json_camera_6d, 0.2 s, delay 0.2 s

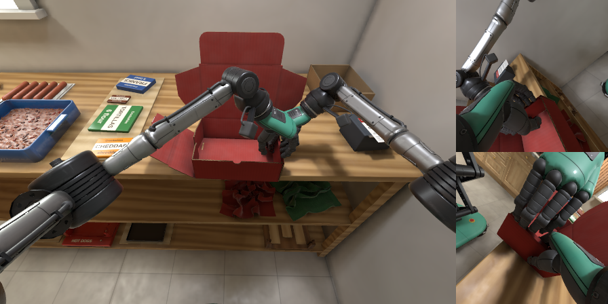R 163 -13 638, -4 68 73, -99 7 -12, 5, tips 15 51 123, 21 72 125, 4 69 124, -13 66 121, -27 68 109. L 122 0 538, -2 60 80, -100 -5 2, 35, tips 15 -22 124, 21 -72 126, 4 -71 124, -12 -73 121, -27 -74 109. Base. Head 3 43. Camera 1345, 0 -68 -73
{"right": {"position": [0.163, -0.013, 0.638], "rotation": [0.134, 0.726, -0.675, -0.990, 0.071, -0.120], "gripper": 0.005, "thumb": [0.015, 0.051, 0.123], "index": [0.021, 0.072, 0.125], "middle": [0.004, 0.069, 0.124], "ring": [-0.013, 0.066, 0.121], "little": [-0.027, 0.068, 0.109]}, "left": {"position": [0.122, 0.000, 0.538], "rotation": [-0.052, 0.799, -0.599, -0.998, -0.053, 0.016], "gripper": 0.035, "thumb": [0.015, -0.022, 0.124], "index": [0.021, -0.072, 0.126], "middle": [0.004, -0.071, 0.124], "ring": [-0.012, -0.073, 0.121], "little": [-0.027, -0.074, 0.109]}, "base": [0.000, 0.000, 0.000], "head": [0.045, 0.745]}

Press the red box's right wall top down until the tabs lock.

{"right": {"position": [0.163, -0.013, 0.639], "rotation": [0.136, 0.725, -0.676, -0.990, 0.071, -0.122], "gripper": 0.000, "thumb": [0.016, 0.059, 0.120], "index": [0.021, 0.065, 0.124], "middle": [0.004, 0.066, 0.123], "ring": [-0.013, 0.065, 0.121], "little": [-0.028, 0.069, 0.109]}, "left": {"position": [0.115, 0.014, 0.555], "rotation": [-0.051, 0.789, -0.613, -0.997, -0.079, -0.019], "gripper": 0.034, "thumb": [0.015, -0.022, 0.124], "index": [0.021, -0.069, 0.125], "middle": [0.005, -0.071, 0.128], "ring": [-0.012, -0.072, 0.121], "little": [-0.027, -0.074, 0.109]}, "base": [0.000, 0.000, 0.000], "head": [0.045, 0.744]}
